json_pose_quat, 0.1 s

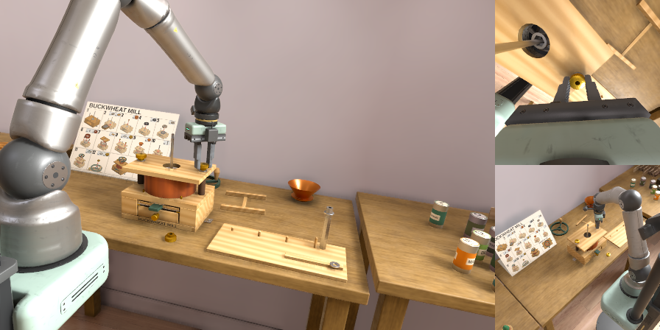R 478 -178 182, 0 0 -100, 72 -69 0, 28. Base. Camera -475 -470 499, 94 16 -30, 20 -98 10
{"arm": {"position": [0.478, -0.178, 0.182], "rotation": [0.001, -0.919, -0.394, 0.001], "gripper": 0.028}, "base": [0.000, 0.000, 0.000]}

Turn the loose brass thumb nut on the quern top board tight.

{"arm": {"rotation": [0.001, -0.986, -0.168, 0.001], "gripper": 0.019}}
